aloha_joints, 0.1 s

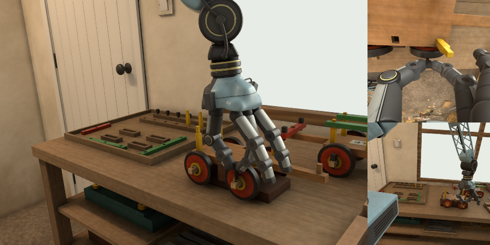R joints 28 48 -13 100 11 30 37, 605 -440 917, 1 -9 -100, 11 -99 9, 6, tips 0 -16 175, 30 95 176, 0 13 177, -30 95 176. Torso joints 604. Camera 123 -890 1181, 60 76 -26, 77 -63 -6
[0.491, 0.832, -0.221, 1.741, 0.196, 0.529, 0.654, 0.04, 0.000, -0.016, 0.175, 0.030, 0.095, 0.176, 0.000, 0.013, 0.177, -0.030, 0.095, 0.176, 0.604]

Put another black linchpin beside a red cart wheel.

[0.492, 0.841, -0.219, 1.738, 0.198, 0.521, 0.654, 0.00, 0.000, 0.001, 0.168, 0.030, 0.096, 0.176, 0.000, -0.013, 0.165, -0.030, 0.095, 0.176, 0.604]
